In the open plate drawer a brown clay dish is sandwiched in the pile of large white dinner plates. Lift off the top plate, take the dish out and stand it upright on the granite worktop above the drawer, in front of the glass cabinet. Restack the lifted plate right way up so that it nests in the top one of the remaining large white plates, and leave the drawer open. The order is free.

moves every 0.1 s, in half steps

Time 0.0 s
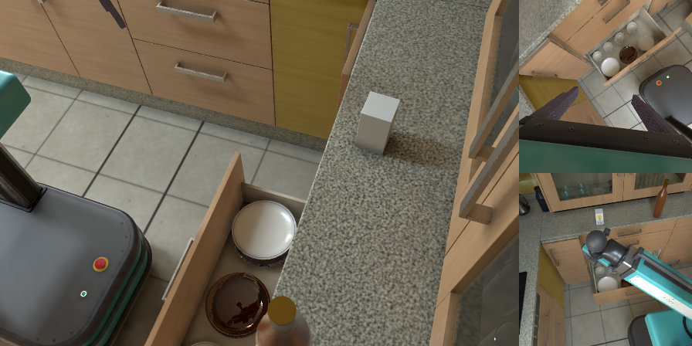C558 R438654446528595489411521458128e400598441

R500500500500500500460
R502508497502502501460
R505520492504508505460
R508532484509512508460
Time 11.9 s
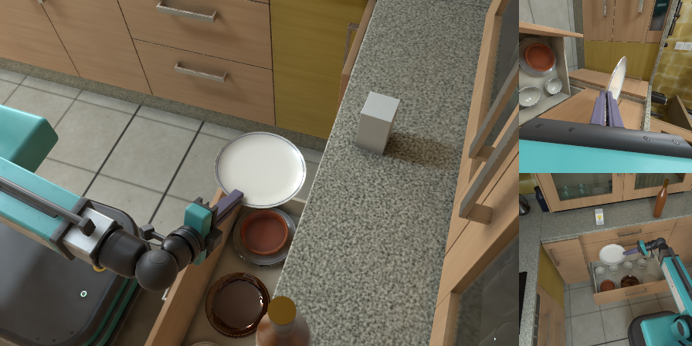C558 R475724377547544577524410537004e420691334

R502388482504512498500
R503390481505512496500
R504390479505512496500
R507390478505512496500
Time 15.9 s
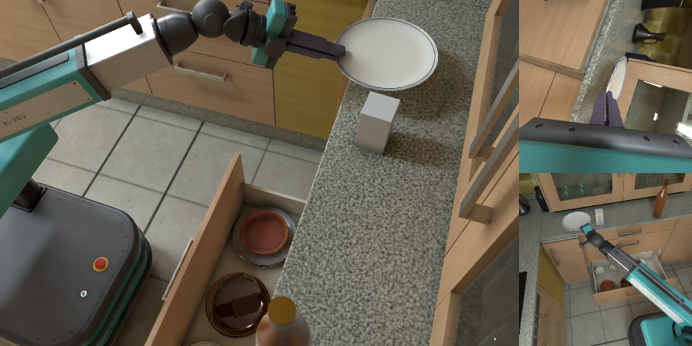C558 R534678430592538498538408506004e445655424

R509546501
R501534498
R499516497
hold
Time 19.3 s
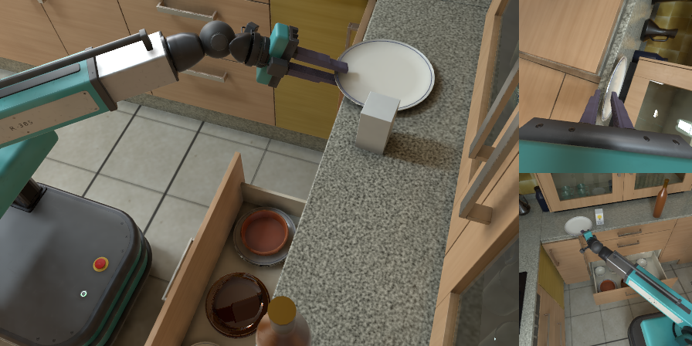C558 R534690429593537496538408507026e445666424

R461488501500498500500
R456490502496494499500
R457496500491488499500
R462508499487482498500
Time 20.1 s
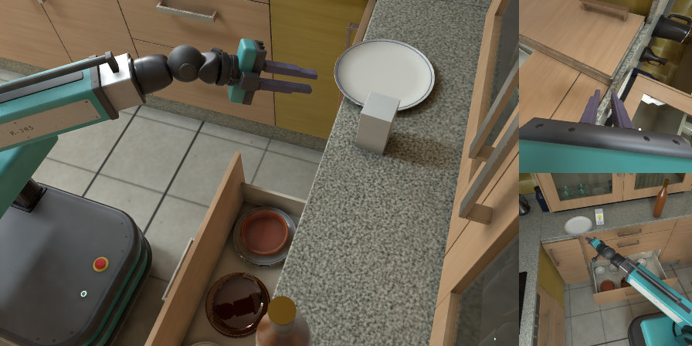C558 R518695428593536512531410530026e429672414

R477556492481474500500
R480556490482476498500
R482556491484476499500
R485558490484478499500
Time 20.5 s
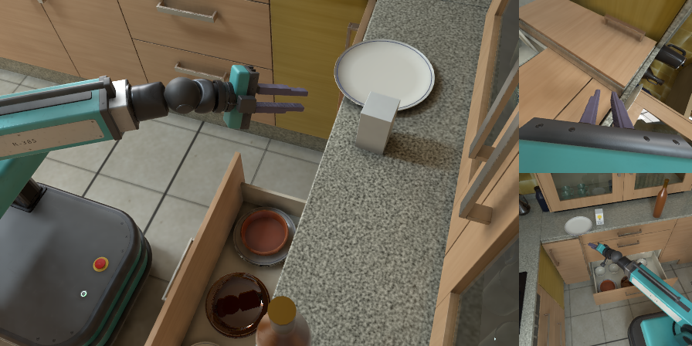C558 R513707426590537524523414546026e426681405

R487560491485478497500
R488564490485478497500
R486566489484476499500
R486570489482476498500
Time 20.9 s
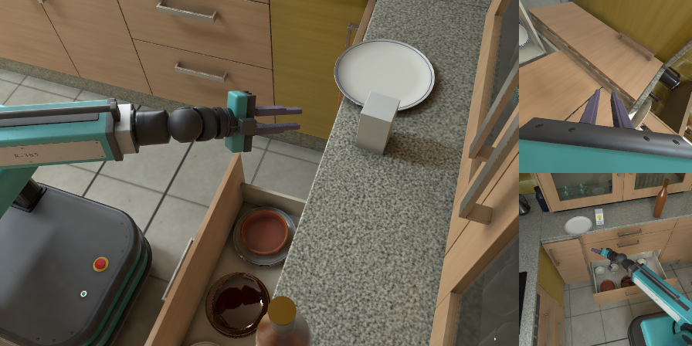C558 R511719424587538532514419557026e425691397

R487576487482476498500
R485588486479474499500
R485596483478470497500
R486602481478468497500
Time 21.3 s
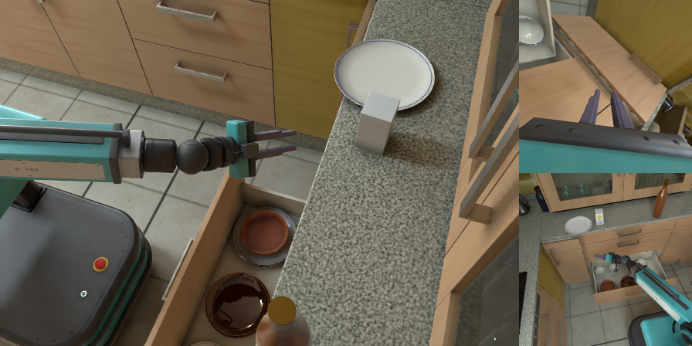C558 R507739420579542544498429571026e427704389

R486608481477468499500
R487610480477470499500
R487610480478470497500
R487610480478468497500
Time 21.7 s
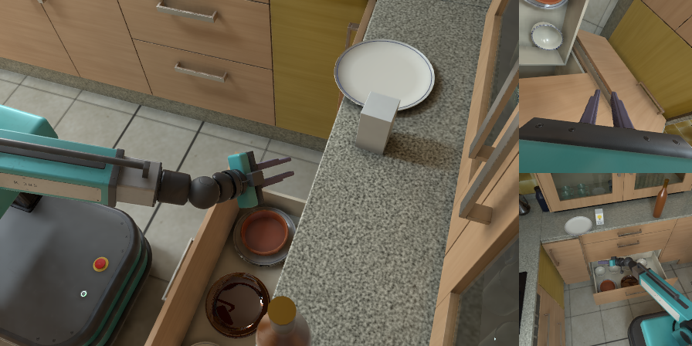C558 R504763416569548554480441578026e433720380

R486612477477468499500
R486612477477470499500
R486612477477470499500
R488610478478470497500
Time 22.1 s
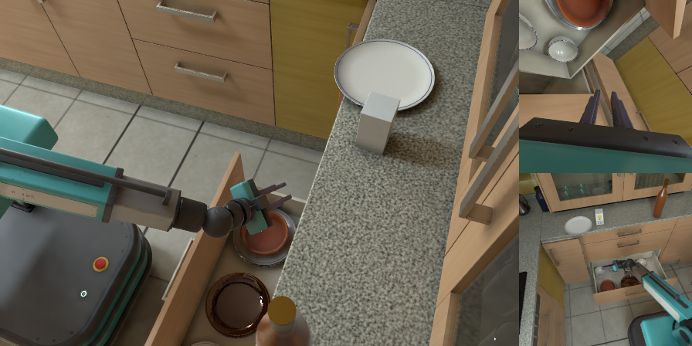C558 R501787411557557560460455580026e439737372

R488610478478470497500
R486612477477470499500
R488612475477470499500
R489608474478472497500
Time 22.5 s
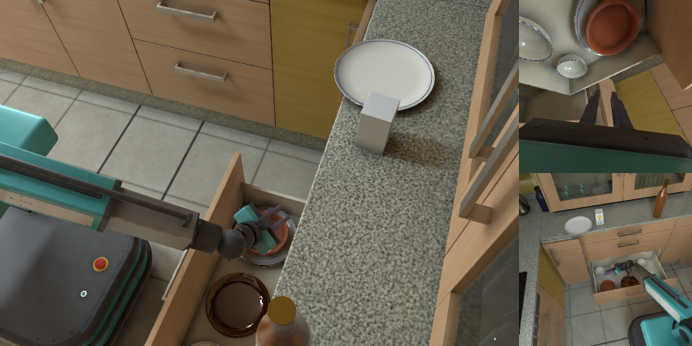C558 R499811406544565561442469575026e446753367

R489606476479472499500
R490594479481474500500
R490582482484478499500
R493566486487484498500
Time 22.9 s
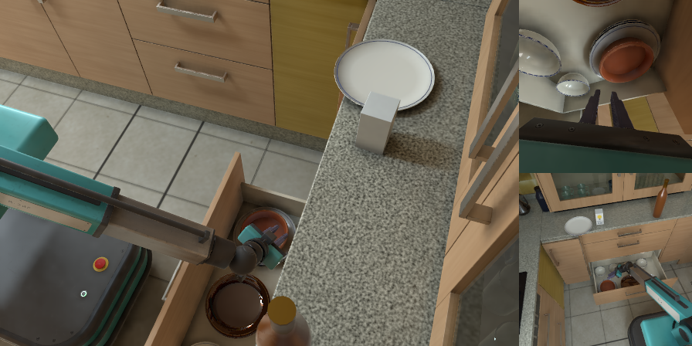C558 R497831402534573560427480566026e452767363

R496548488489488498500
R497524493
R499506497497498501500
hold
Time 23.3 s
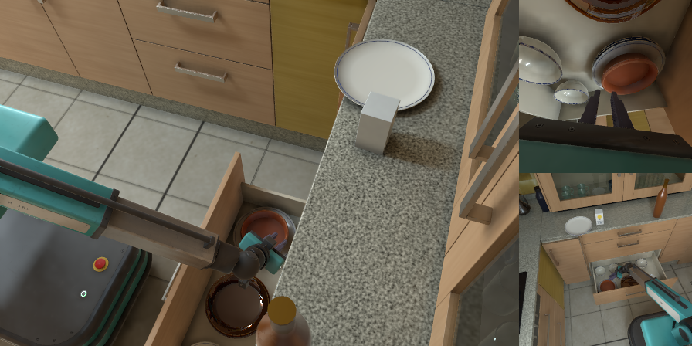C558 R496838400531575558424483562026e454771363

hold
hold
R504516505
R507534507
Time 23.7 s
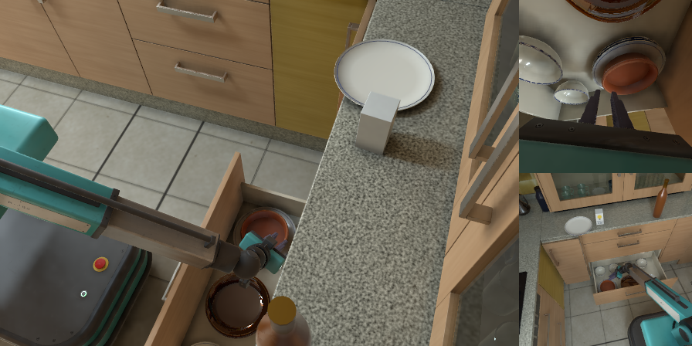C558 R496839400531576558424483562026e454772363

R509546508
R507550507
R506544506
R504534505
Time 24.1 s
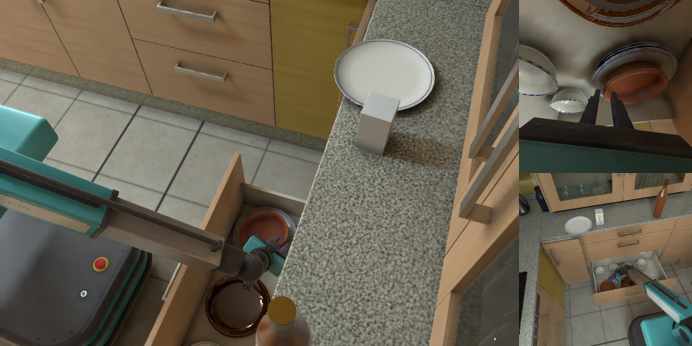C558 R498849402531575558424483562026e457781365

R501528503
R501524503
hold
R500502500
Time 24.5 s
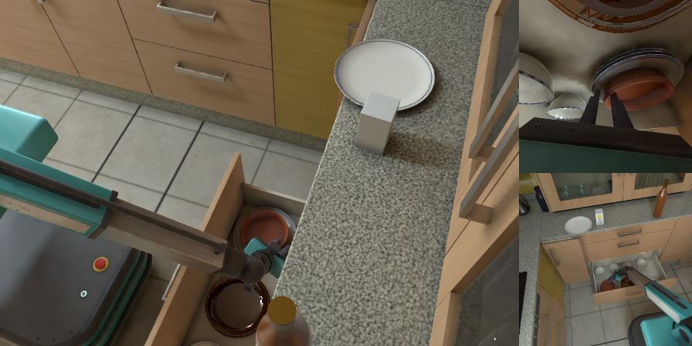C558 R498854403531575558424483562026e457786365

hold
hold
R500500500500500500474
hold
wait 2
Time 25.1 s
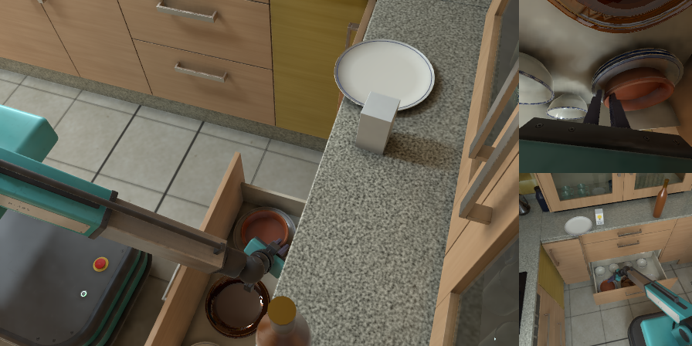C558 R498854403531575558424483562007e457786365

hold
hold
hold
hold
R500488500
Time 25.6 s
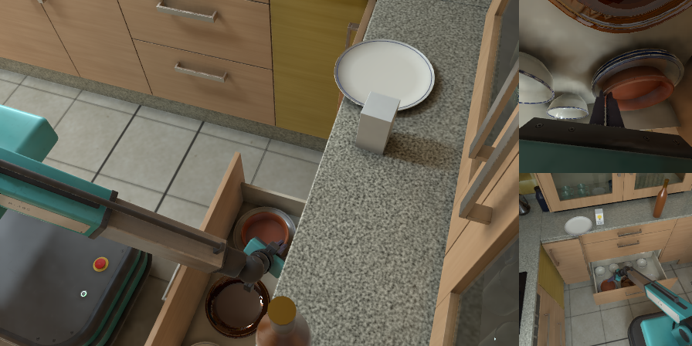C558 R498854402531576557424484562005e457786365

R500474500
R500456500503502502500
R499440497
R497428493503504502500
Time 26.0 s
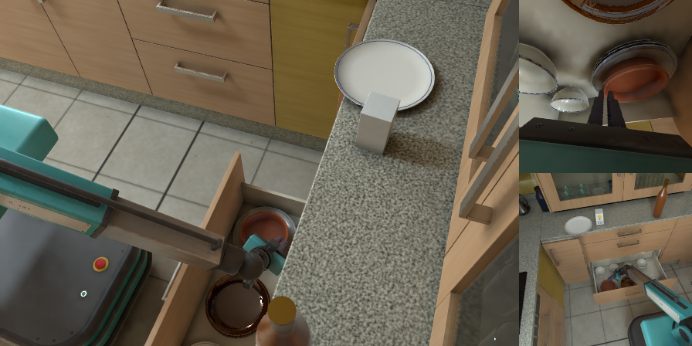C558 R498845402531575558424483563009e456778365

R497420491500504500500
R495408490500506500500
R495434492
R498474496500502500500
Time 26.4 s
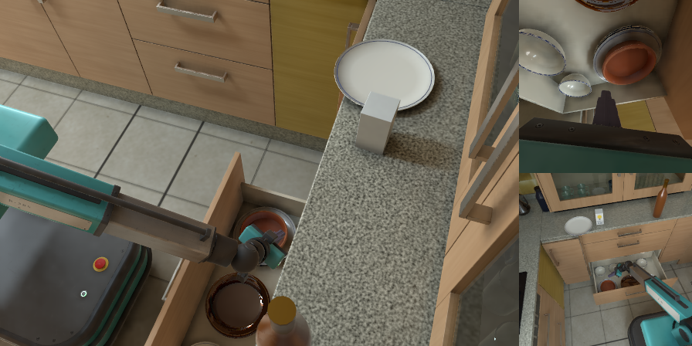C558 R497828400533575557427483566000e453763364

hold
hold
R500502500500500500526
R500514500500498500500
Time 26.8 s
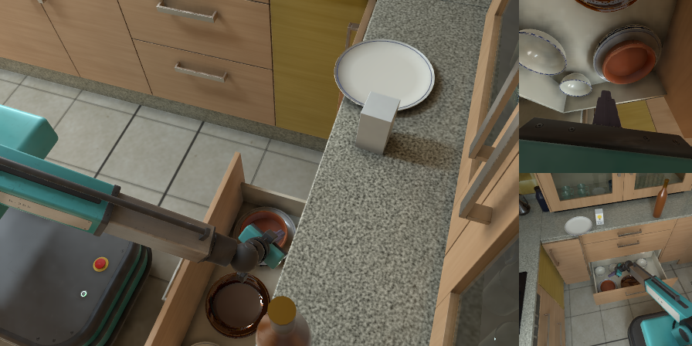C558 R497829400533575557427483566000e453763364

R499532502
R501548503500496500500
R499558504500494500500
R499562504
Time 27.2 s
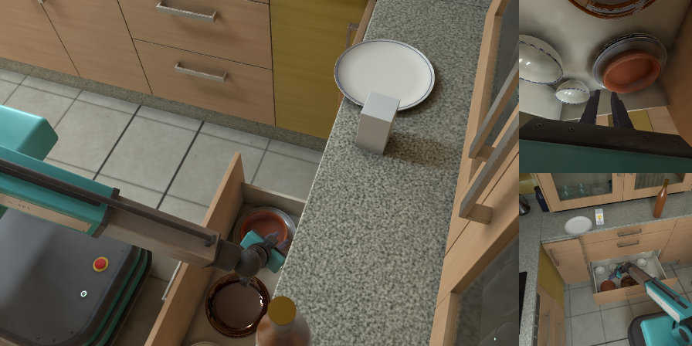C558 R497839401531575558425483563026e455771364

R501558503498496499500
R501548503
R501538503
R501528503
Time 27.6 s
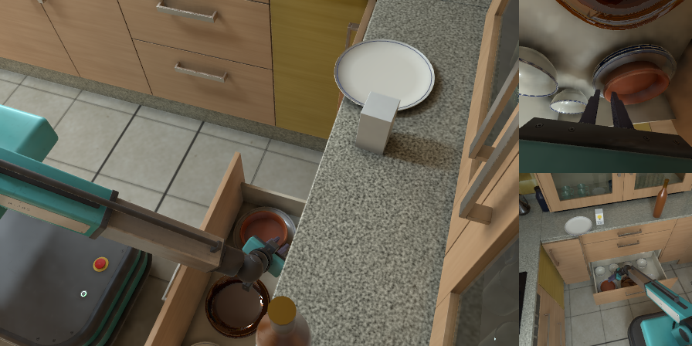C558 R498849401531576558424484562026e456781364

R501524503
R501524503
R502522501
R500512500
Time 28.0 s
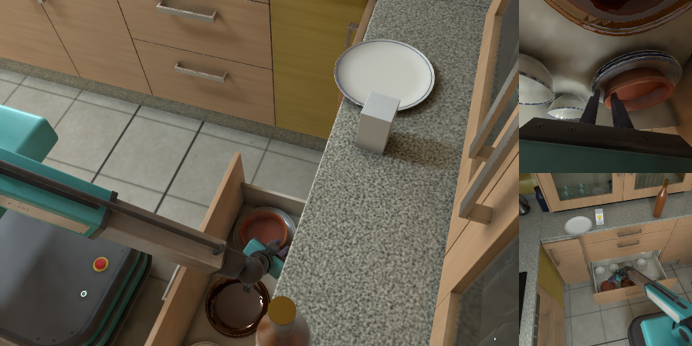C558 R498854402531576558424484562026e456786365

hold
hold
R500502500
R500502500500500500474
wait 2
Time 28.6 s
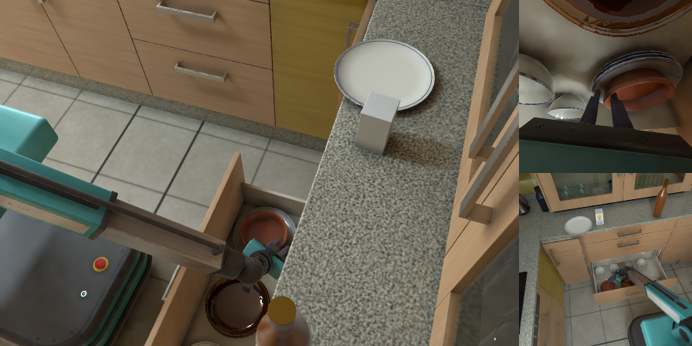C558 R498854402531575558424484562014e456786364

hold
hold
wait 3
R500494500
R500486500
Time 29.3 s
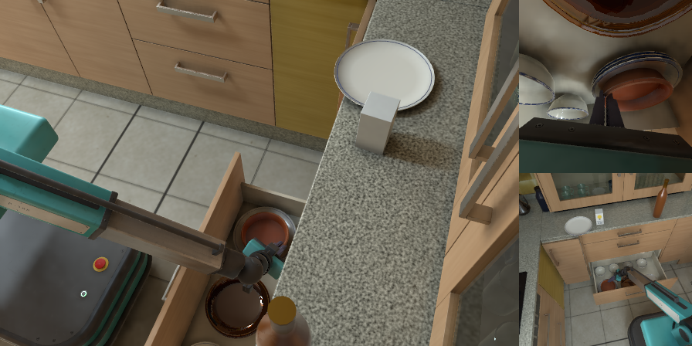C558 R498854402531576557424485563005e456786365

R502476501
R500470500
R500470500
R500470500503500502500
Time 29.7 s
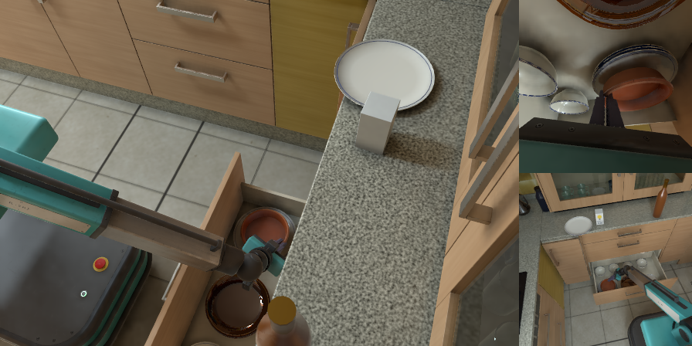C558 R498848402532576557423485563005e456781365

R500478500
R498490499503500502500
hold
hold
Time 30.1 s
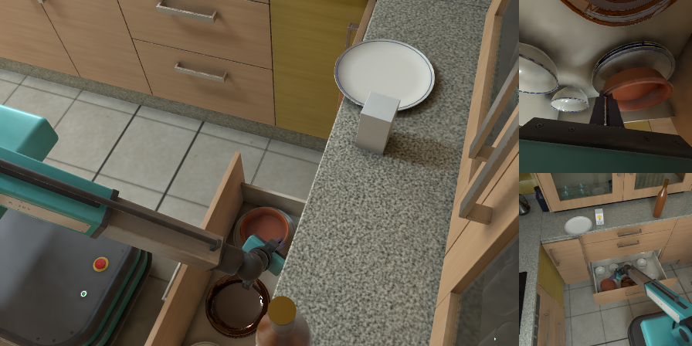C558 R498847402531576558424484562005e456779364

R500478500
R499456497503502502500
R497436493503504502500
R494424491502506501500
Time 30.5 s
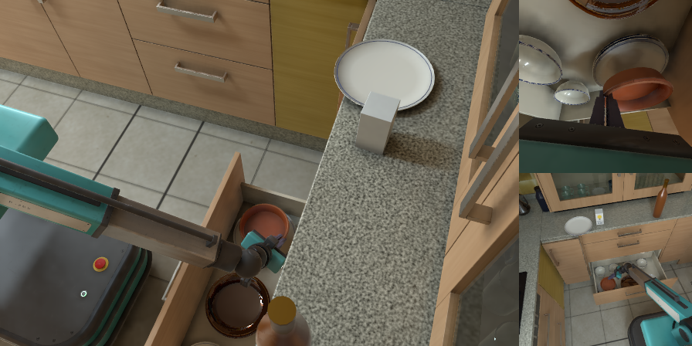C558 R498839401532575558425483563005e455772364

R492408490502506501500
R493396488502508501500
R493390486502508501500
R491388485502508501500
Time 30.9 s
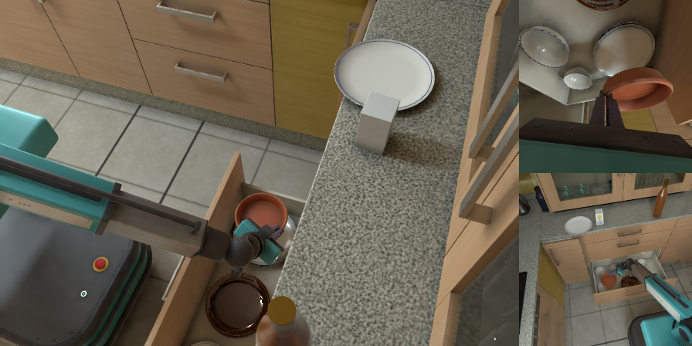C558 R496818398535576555428484567005e450753363

R492388483502508501500
R492388483504510501500
R493388481504510501500
R491388480502508501500
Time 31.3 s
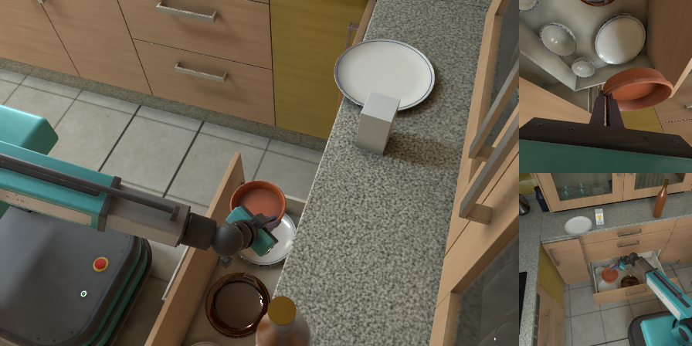C558 R494791394538576553433483573005e445732362

R490388482502508501500
R491388480503510499500
R493388478503510499500
R493388478502508501500
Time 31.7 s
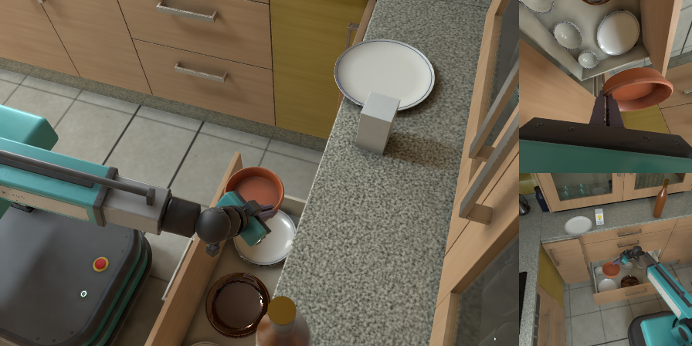C558 R492768389542576550438483577005e439711360

R493388478502510501500
R494390477503510499500
R495390475503510499500
R496390473503510499500
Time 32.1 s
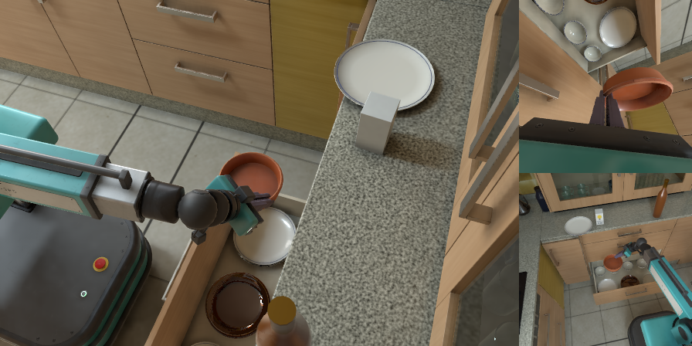C558 R491747385545576547443483581005e435692358

R497388475503510499500
R499390473503510499500
R502390471502512501500
R505390467502512501500
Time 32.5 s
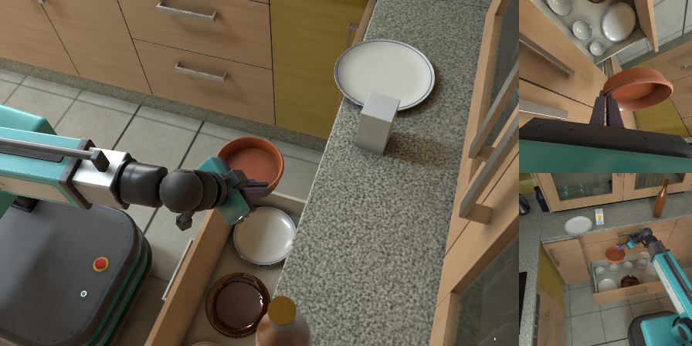C558 R491721378549576543451483585005e433672355

R508392465503512499500
R512394463503514499500
R518396462503514499500
R526398457503516499500
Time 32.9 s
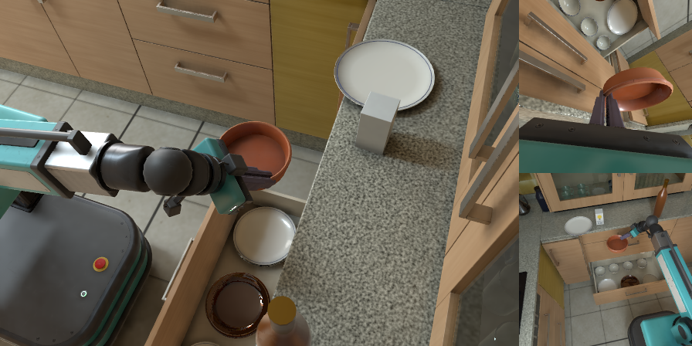C558 R494698370553576538460483590005e433653351

R532408454503516499500
R537422455503516499500
R538438460503514499500
R533452467503512499500
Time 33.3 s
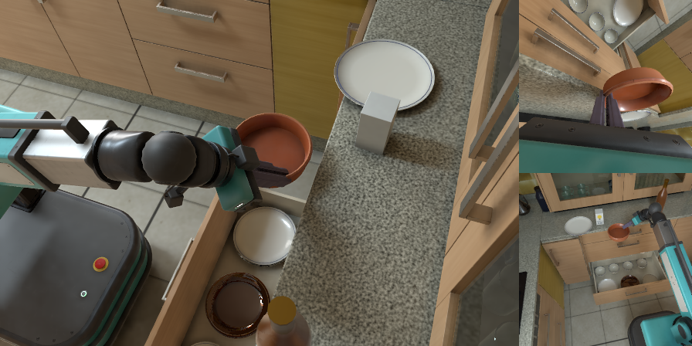C558 R502683360557576532470483594005e439639346

R519472479
hold
R500496500
hold
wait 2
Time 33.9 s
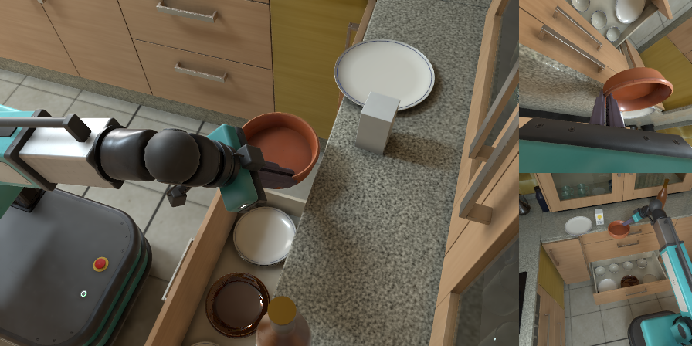C558 R503681359557576531471483594005e441636344

R516494487501504498500
R534490470501508498500
R549488458503510499500
R558488452503510499500
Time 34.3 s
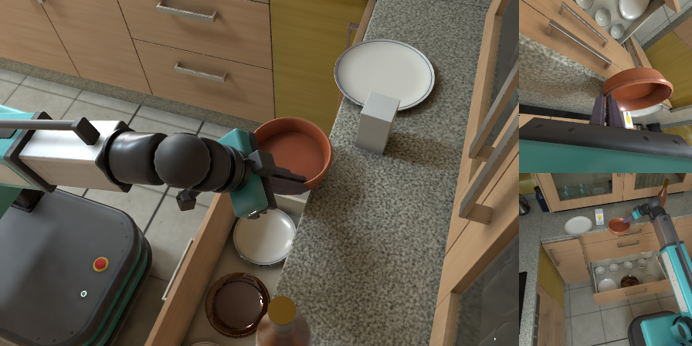C558 R510680353559575528476483596005e446635341

R568488444502512501500
R574488438502514501500
R574488438501516498500
R570490440501516498500
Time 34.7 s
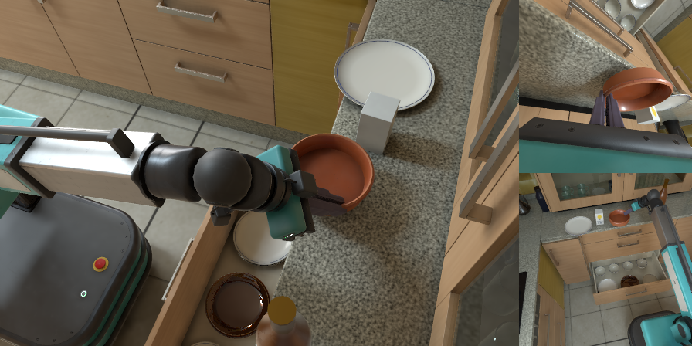C558 R523678342561576523484483597005e460633334

R563494448501516498500
R556500455503514499500
R542512465503512499500
R531522475501508498500
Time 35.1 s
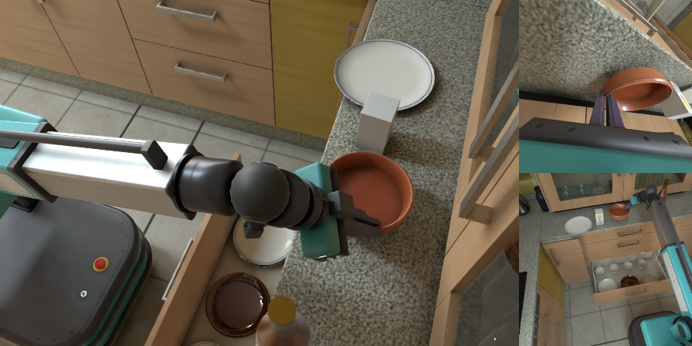C558 R538679331563576515496483599005e471633329

R519528486501504498500
R510526495
R506514499
hold
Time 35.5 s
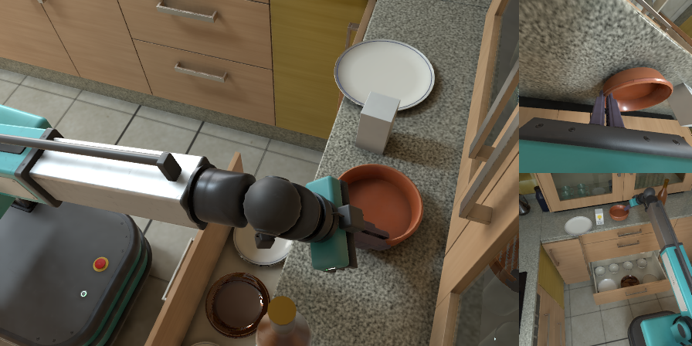C558 R541685329564576514498484599005e473638328

hold
R497496501
hold
hold
R497496501
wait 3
R499498502
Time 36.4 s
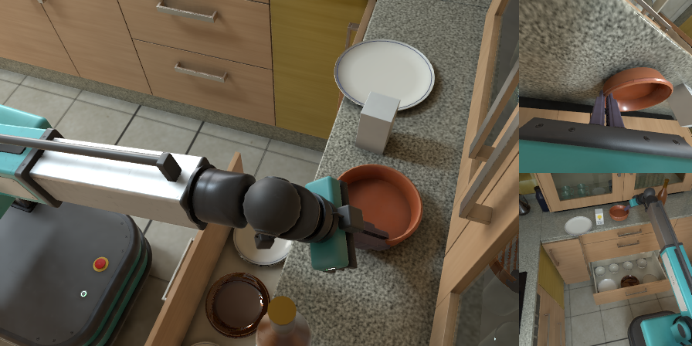C558 R541685329564576514498484599005e473638328

R501502503504500498500
R502506501
R500508500
R500506500
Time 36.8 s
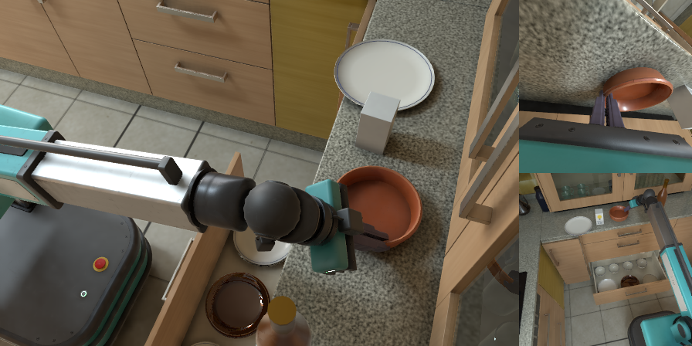C558 R541687329564575514497483599005e473640328

R499506502
R499506502
R498496499
R500496500
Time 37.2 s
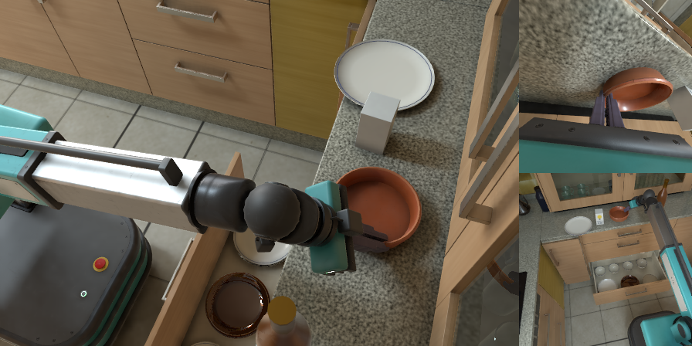C558 R541688329564575514497483599005e473641327

hold
hold
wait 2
R500498500500500500521
hold
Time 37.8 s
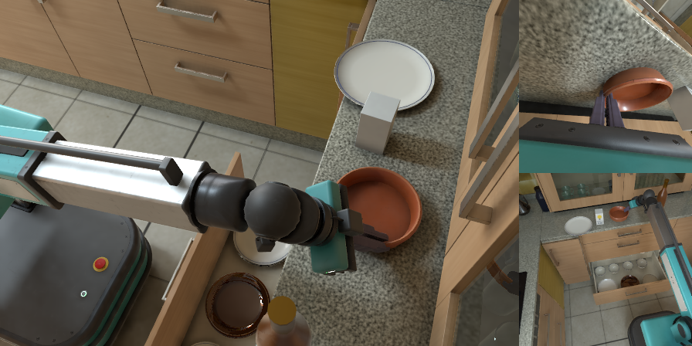C558 R541688329564575514497484599005e473641328

hold
hold
hold
hold
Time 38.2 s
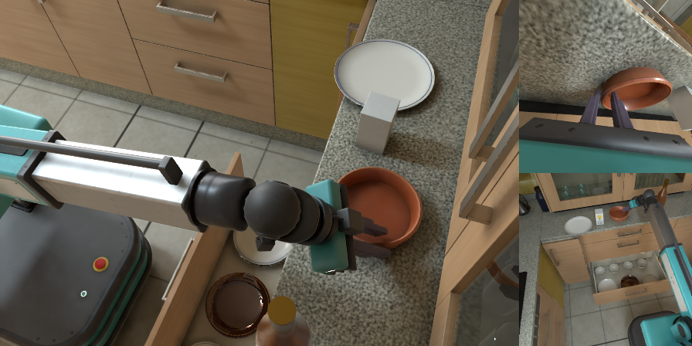C558 R541687329564575514497484599026e473640328

R500502500
hold
hold
hold
hold
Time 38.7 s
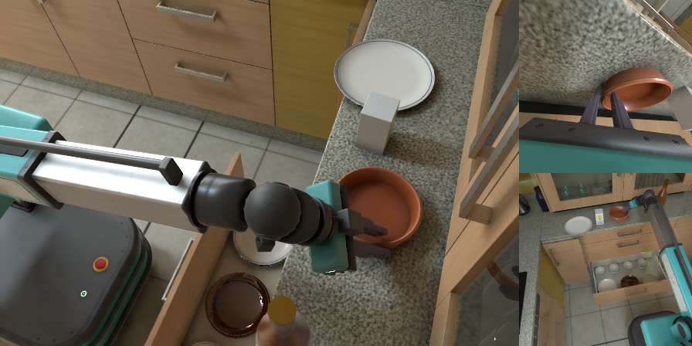C558 R541688329564575514497483599026e473641328

hold
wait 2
R498488499
R496472499
R492458502
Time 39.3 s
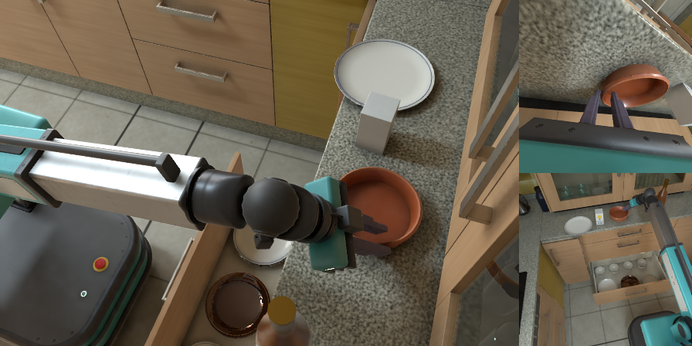C558 R540684329565575514497483599026e473638328

R490454505503502499500
R490462515510508499500
R490472527514512497500
R489482543519516496500
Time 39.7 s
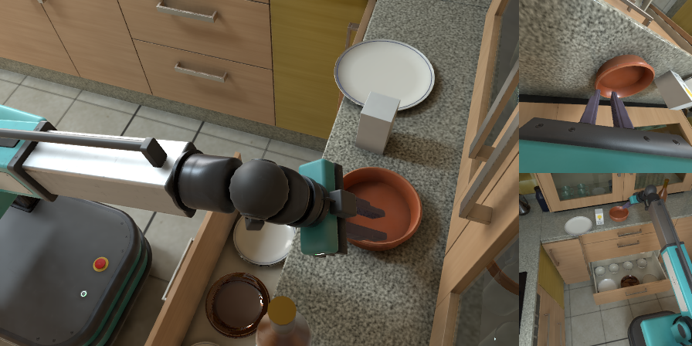C558 R538676333566573516504476597026e470632330

R487486556523520494500
R485490571526522493500
R483494582528524494500
R482496591528524494500
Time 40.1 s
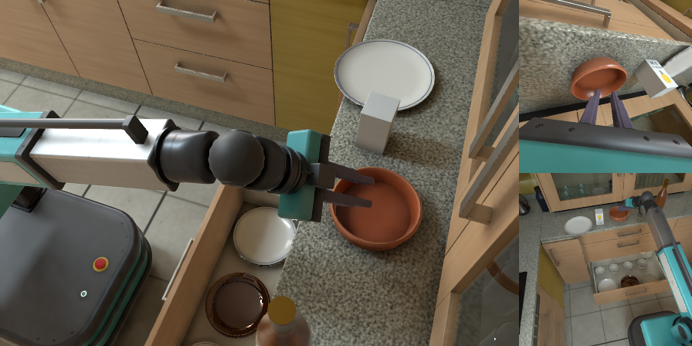C558 R535675346572568517516459590026e462634341

R480498597528524494500
R480502601529524492500
R480506604529524492500
R482510605528524494500
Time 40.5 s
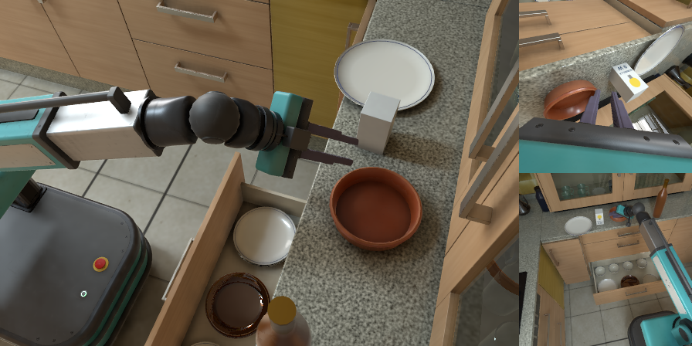C558 R530675371579559517531439573026e452640361

R483512606528524494500
R486514606529524492500
R486516606529524492500
R488518602528524494500
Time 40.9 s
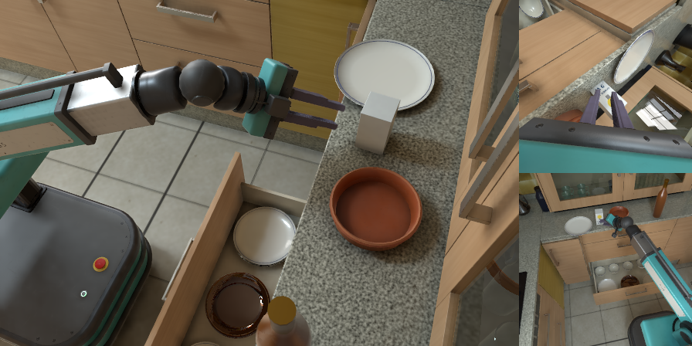C558 R527678393584552513539424552026e444647382

R488518599529524495500
R491518594530524494500
R494518589529524492500
R499520583528524494500
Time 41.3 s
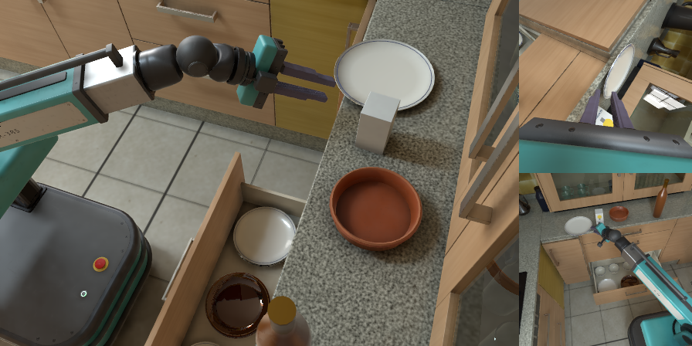C558 R525682411588547508542415531026e439654402

R500520574528524494500
R503518562525522495500
R507514548522520495500
R517514533519516496500
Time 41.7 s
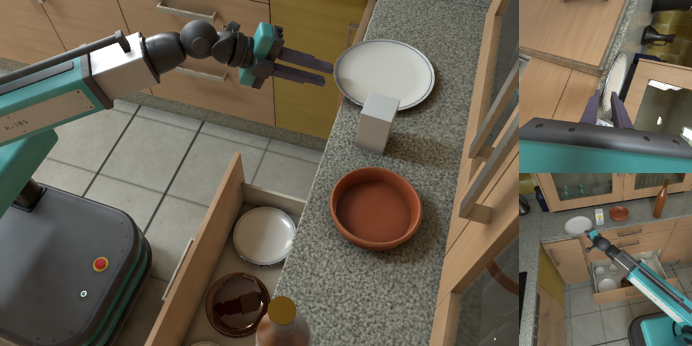C558 R526686426591542501542409506026e438660417

R524518522514510497500
R527516510508506498500
R527512503
R524512499
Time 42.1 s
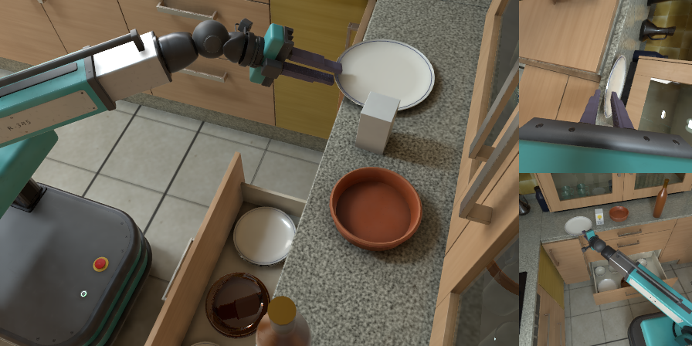C558 R532689428591541499541409499026e443663422

R522512500
R514506500
hold
hold
hold
